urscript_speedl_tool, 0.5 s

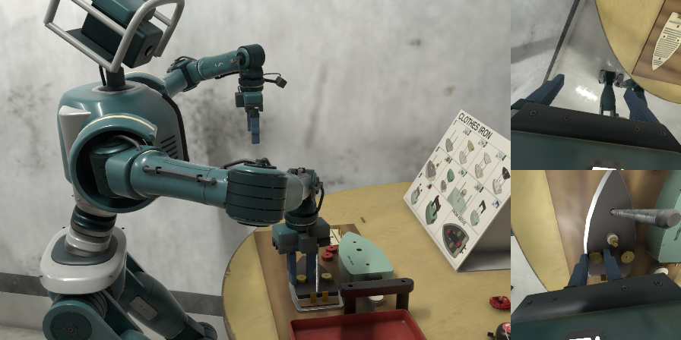R 74 636 1069, 0 100 0, 95 0 30, 28. L -22 458 1538, 0 100 1, 10 1 -99, 110. Base. Camera 1467, -1 35 94, 100 4 0

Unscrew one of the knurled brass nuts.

speedl(in_tool([0.000, 0.001, 0.000, 0.01, -0.01, 0.66]), a=5) # right
rq_move(255) # right
speedl(in_tool([0.000, 0.000, 0.000, 0.00, 0.00, 0.00]), a=5) # left
rq_move(0) # left
set_base([0.000, 0.000, 0.000])
